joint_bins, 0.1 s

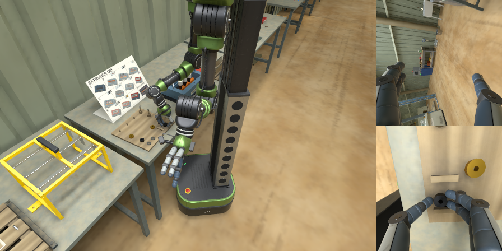R joints -36 -6 86 37 -96 67, 288 14 879, 0 0 -100, 85 -53 0, 24, tips 0 -20 146, 12 20 146, -12 20 147. L joints 68 -5 135 0 -100 0, 260 664 1246, 36 87 -34, -13 -32 -94, 126, tips 0 75 145, 12 -74 147, -12 -74 147. Torso joints 833. Base. Camera 252 1067 1846, -8 -73 -68, -100 10 1

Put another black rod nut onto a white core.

128 128 128 128 128 128 32 128 130 130 128 125 129 128 126 129 128 128 128 128 128 128 255 128 128 128 128 128 128 128 128 128 128 128 128 128
